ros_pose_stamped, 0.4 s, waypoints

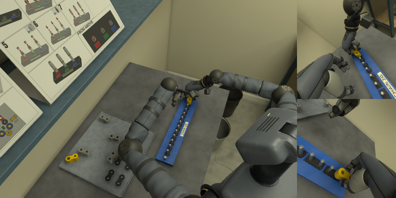R 629 -236 54, 0 3 -100, 80 59 1, 8, tips 15 31 124, 15 63 126, 7 45 65, -10 42 58, -21 41 53. L 581 -90 163, 0 1 -100, -59 81 0, 42, tips 15 -18 124, 24 -75 125, 7 -75 126, -10 -40 66, -22 -39 60. Base. Camera -40 450 1056, 58 -35 -74, -51 -86 1
right_pose: {position: {x: 0.6291, y: -0.2360, z: 0.0537}, orientation: {x: -0.450, y: -0.893, z: -0.010, w: 0.008}}
right_gripper: {position: 0.0076}
right_thumb: {thumb_x: 0.0152, thumb_y: 0.0310, thumb_z: 0.1244}
right_index: {index_x: 0.0152, index_y: 0.0626, index_z: 0.1257}
right_middle: {middle_x: 0.0067, middle_y: 0.0446, middle_z: 0.0652}
right_ring: {ring_x: -0.0097, ring_y: 0.0417, ring_z: 0.0584}
right_little: {little_x: -0.0214, little_y: 0.0406, little_z: 0.0530}
left_pose: {position: {x: 0.5806, y: -0.0895, z: 0.1627}, orientation: {x: -0.309, y: 0.951, z: 0.003, w: 0.003}}
left_gripper: {position: 0.0422}
left_thumb: {thumb_x: 0.0151, thumb_y: -0.0181, thumb_z: 0.1243}
left_index: {index_x: 0.0238, index_y: -0.0753, index_z: 0.1255}
left_middle: {middle_x: 0.0067, middle_y: -0.0754, middle_z: 0.1256}
left_ring: {ring_x: -0.0101, ring_y: -0.0396, ring_z: 0.0659}
left_little: {little_x: -0.0217, little_y: -0.0387, little_z: 0.0598}
base: {forward: 0.0000, left: 0.0000, turn_left: 0.000}

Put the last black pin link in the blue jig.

right_pose: {position: {x: 0.6286, y: -0.2363, z: 0.0426}, orientation: {x: -0.450, y: -0.893, z: -0.010, w: 0.007}}
right_gripper: {position: 0.0000}
right_thumb: {thumb_x: 0.0160, thumb_y: 0.0380, thumb_z: 0.1225}
right_index: {index_x: 0.0161, index_y: 0.0556, index_z: 0.1239}
right_middle: {middle_x: 0.0066, middle_y: 0.0448, middle_z: 0.0648}
right_ring: {ring_x: -0.0099, ring_y: 0.0422, ring_z: 0.0580}
right_little: {little_x: -0.0211, little_y: 0.0406, little_z: 0.0531}
left_pose: {position: {x: 0.5800, y: -0.0893, z: 0.1631}, orientation: {x: -0.309, y: 0.951, z: 0.003, w: 0.003}}
left_thumb: {thumb_x: 0.0152, thumb_y: -0.0179, thumb_z: 0.1243}
left_index: {index_x: 0.0237, index_y: -0.0754, index_z: 0.1255}
left_middle: {middle_x: 0.0066, middle_y: -0.0754, middle_z: 0.1257}
left_ring: {ring_x: -0.0101, ring_y: -0.0397, ring_z: 0.0659}
left_little: {little_x: -0.0215, little_y: -0.0387, little_z: 0.0599}
